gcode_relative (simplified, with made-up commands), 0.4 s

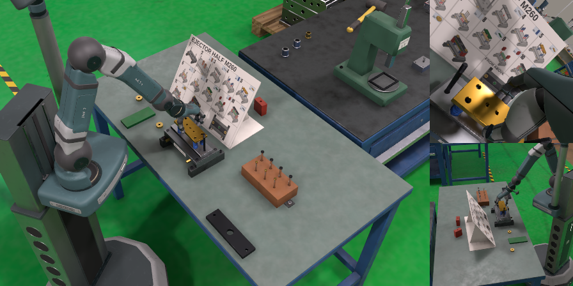R 297 383 140, 0 1 -100, 56 83 1, 50, tips 15 14 124, 24 78 125, 6 79 125. Base. Camera 809 -815 1411, -23 65 -72, 95 32 -1

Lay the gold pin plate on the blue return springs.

G91 G1 X-0.2 Y0.4 Z-6.0 A0.0 B0.0 C0.0 S37.4
M100 (thumb) -2.4 -33.8 8.1
M100 (index) 1.3 17.8 3.0
M100 (middle) 0.8 17.1 4.3
